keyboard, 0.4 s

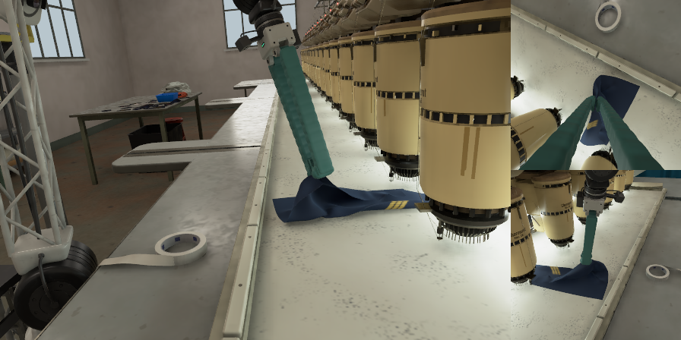R 119 238 759, 26 93 -26, -26 33 91, 1. Camera 352, -2 30 95, 100 8 0

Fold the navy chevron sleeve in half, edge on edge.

> a27 f9 w43 k7 q14 l1 z3
